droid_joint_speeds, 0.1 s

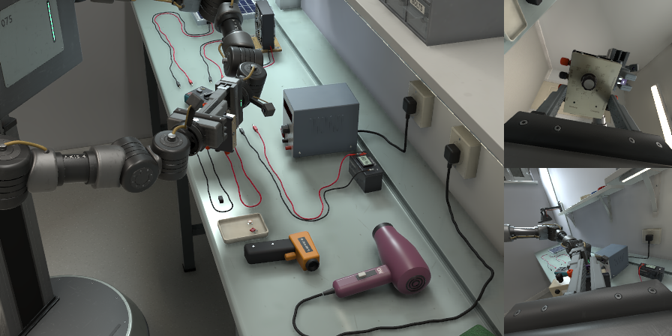R joints 79 32 -96 88 6 34 -100, 591 10 267, 0 100 0, 100 0 0, 10. L joints 73 39 -99 93 9 36 -18, 555 39 202, 1 -100 0, 0 0 100, 75. Torso joints 770. Camera 1246 -1245 1051, -35 76 -55, 91 41 -2

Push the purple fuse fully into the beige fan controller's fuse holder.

[-0.03, 0.01, -0.01, 0.02, 0.01, -0.01, -0.03, 1.00, 0.00, 0.00, 0.00, 0.00, 0.00, 0.00, 0.00, 0.40, 0.000]
